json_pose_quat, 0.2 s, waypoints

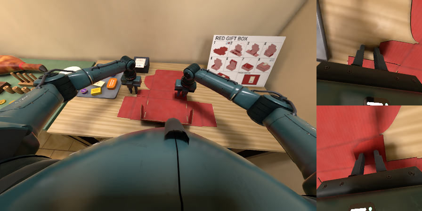R 564 -81 23, 19 7 -98, 2 -100 -7, 25. L 560 230 14, 0 5 -100, 1 -100 -5, 25. Base. Head 7 55. Camera 99 10 533, 58 7 -81, 12 -99 0
{"right": {"position": [0.564, -0.081, 0.023], "rotation": [0.033, -0.995, -0.006, -0.093], "gripper": 0.025}, "left": {"position": [0.560, 0.230, 0.014], "rotation": [0.023, -1.000, -0.006, -0.001], "gripper": 0.025}, "base": [0.000, 0.000, 0.000], "head": [0.122, 0.952]}

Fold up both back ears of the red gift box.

{"right": {"position": [0.564, -0.082, 0.010], "rotation": [0.026, -0.995, -0.005, -0.092], "gripper": 0.026}, "left": {"position": [0.562, 0.225, 0.018], "rotation": [0.018, -1.000, -0.004, -0.001], "gripper": 0.026}}
